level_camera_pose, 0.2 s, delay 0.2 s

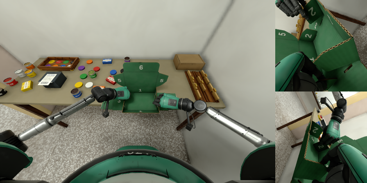R 125 501 284, -30 81 51, -93 -36 2, 19, tips 15 23 124, 15 70 126, 6 44 75, -9 40 66, -21 39 60. L -86 522 355, -5 83 56, -100 0 -9, 0, tips 14 -39 124, 17 -50 125, 6 -45 62, -10 -43 56, -22 -42 51. Base. Head 0 49. Camera 1345, 0 80 60, 100 0 0
R531625321470581551407464502019t500500500i500500500m500500500r500500500l500500500 L479630339495583556400500491000t500500500i500500500m500500500r500500500l500500500 B500500500 E500500

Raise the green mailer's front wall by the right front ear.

R531625321470581551407464502010t500505500i500493500 L478633339494584555400499491000t509459475i510541470 E499500
